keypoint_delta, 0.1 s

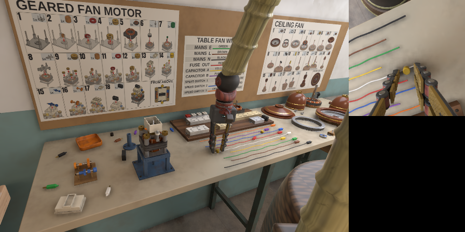R 197 435 681, 0 100 0, -100 0 -7, 30. Camera 459, 2 41 91, 100 -4 0

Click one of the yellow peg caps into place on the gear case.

R501500500468500497527499501
